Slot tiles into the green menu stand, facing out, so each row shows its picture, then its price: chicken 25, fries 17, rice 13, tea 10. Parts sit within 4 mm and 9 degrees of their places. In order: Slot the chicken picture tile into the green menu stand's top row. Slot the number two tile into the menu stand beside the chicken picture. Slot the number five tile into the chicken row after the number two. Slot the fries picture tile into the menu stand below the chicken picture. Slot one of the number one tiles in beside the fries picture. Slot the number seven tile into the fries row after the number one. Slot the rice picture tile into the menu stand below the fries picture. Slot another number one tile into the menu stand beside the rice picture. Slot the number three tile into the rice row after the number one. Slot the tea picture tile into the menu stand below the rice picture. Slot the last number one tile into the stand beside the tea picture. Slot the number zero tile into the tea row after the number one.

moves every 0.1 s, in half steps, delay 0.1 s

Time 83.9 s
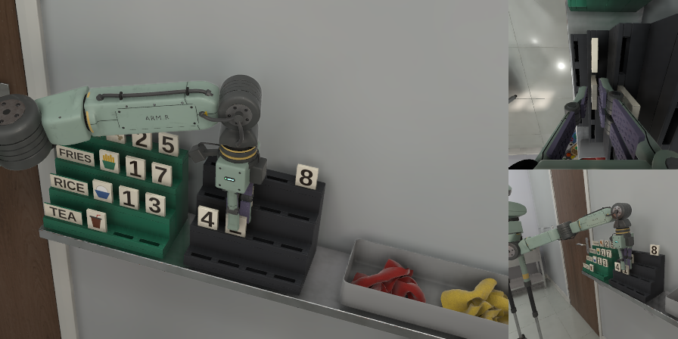C537 R504725514502600504530496595015e415680507

hold
hold
hold
hold
hold
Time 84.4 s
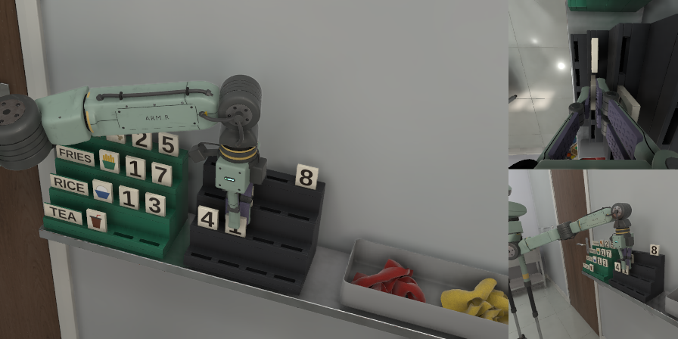C537 R504725514502600504530496595006e414680507

hold
R500490500
R501478498
R501458496
R499442496
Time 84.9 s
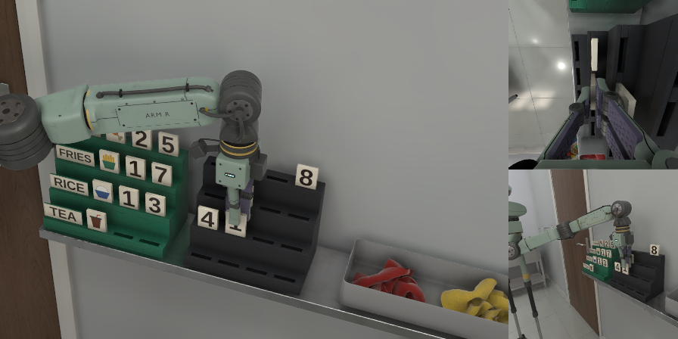C537 R504722514502600504530496595006e415679507

R495436490
R488442485e497466489
R472464489e472470520
R451486496e448480554
R427508505499500502500e424490578
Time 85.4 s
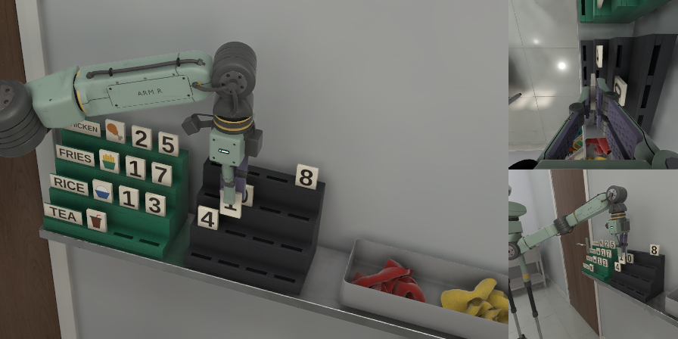C537 R500709512502600504530495595006e413672505

R411520513e412496582
R402528516e404500580
R398530517e400504572
R396532516e401506562
R397534518e402508554
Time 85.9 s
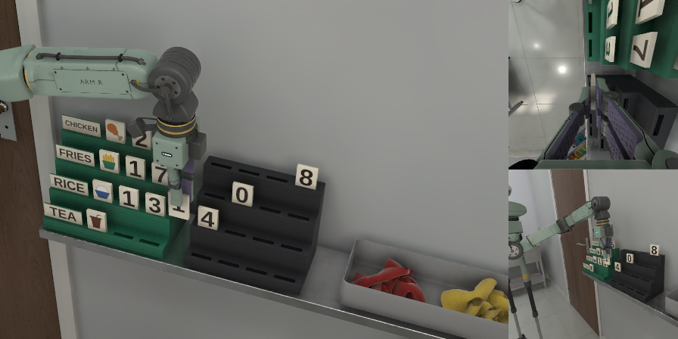C537 R476715515502600505530495595006e390670525

R403534518e405510544
R414532518e417512534
R431532517e433514524
R449534519
R477540520
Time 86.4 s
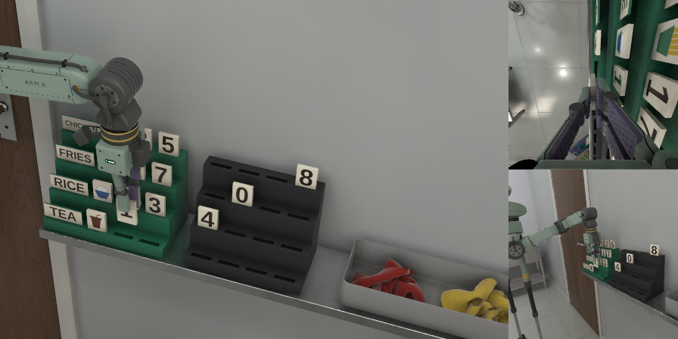C537 R454723520502600504530495595006e366673536

R494546517
R501538509
R501526503
R500512500
R500504500
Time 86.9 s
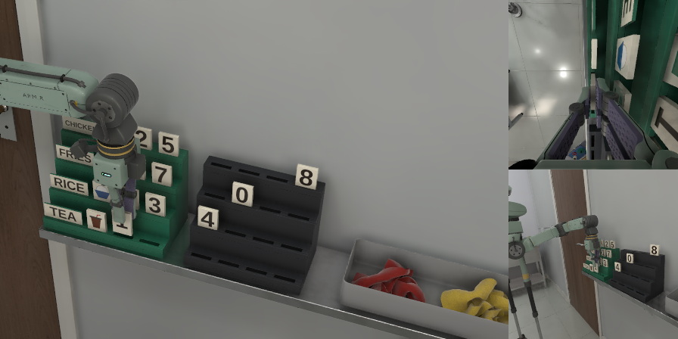C537 R452733523501600504530496595006e363678539

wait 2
R500502500
R500504500
R500508500501498498500
R500510500e496498501
R500512500
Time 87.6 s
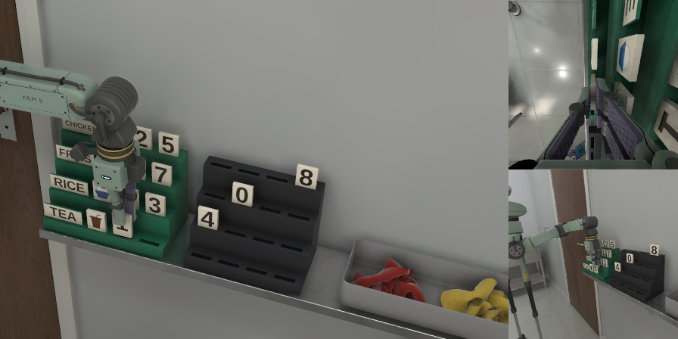C537 R452734523502600504529496595006e363679539

R500512500
R500512500
R499510502
R500506500
R500504500498500499510
